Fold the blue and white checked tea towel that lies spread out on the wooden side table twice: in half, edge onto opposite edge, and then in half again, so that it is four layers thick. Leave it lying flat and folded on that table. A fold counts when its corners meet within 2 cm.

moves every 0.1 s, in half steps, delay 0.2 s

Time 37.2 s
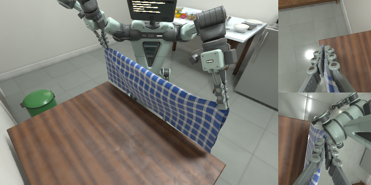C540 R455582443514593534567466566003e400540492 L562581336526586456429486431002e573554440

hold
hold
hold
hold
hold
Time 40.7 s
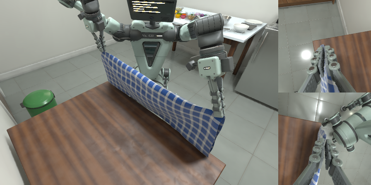C540 R451586437503597522570482569003e401539493 L558586330522585452430479432002e565560438

R451560450489500509500 L451562450481500517500
R451562454493500508500 L452564454485500516500
R453564455e486530480 L453564455485500516500
R457562458 L459562457483500516500
R460556461 L463558462483500516500
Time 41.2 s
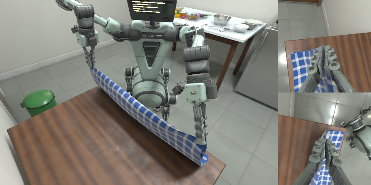C540 R437601424491599511572499570003e399543490 L544601317509578438436457437002e563570435

R465550466 L467552467485500516500
R467544471 L469546470484502514500
R471538476 L473540475486502513500
R484522485 L489522485493500508500
L496506495
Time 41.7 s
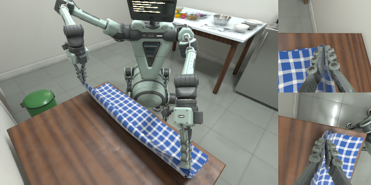C540 R427616413491599511572499570003e397549484 L534617307498569428443440444002e559581433

hold
hold
hold
R500500500
hold
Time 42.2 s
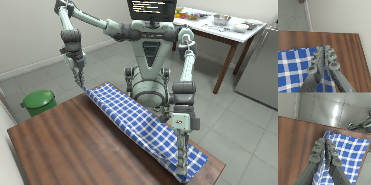C540 R425619412490599510572500570003e397550483 L533620305495567426445436446002e558584433

hold
R495498494
R488496488
R484496485
R485498487
hold
